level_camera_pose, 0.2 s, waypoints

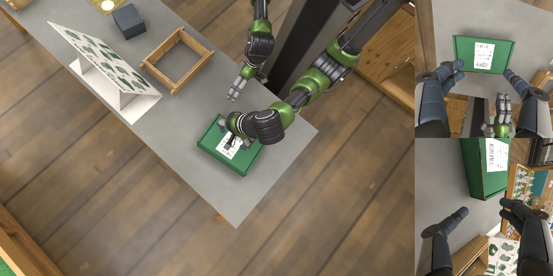R 158 1025 483, -41 67 -62, -37 -74 -55, 55, tips 0 -37 145, 12 36 147, -12 36 146. L 132 907 274, -1 100 0, -83 0 56, 70, tips 0 44 145, 12 -43 147, -12 -43 146. Base. Camera 1167, 5 96 28, 100 -5 0
R539756371459567438463426445055t500500500i500500500m500500500 L533727319499600500417500556070t500500500i500500500m500500500 B500500500

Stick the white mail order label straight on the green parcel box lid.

Rt500501500 L533726318500600500417500556070
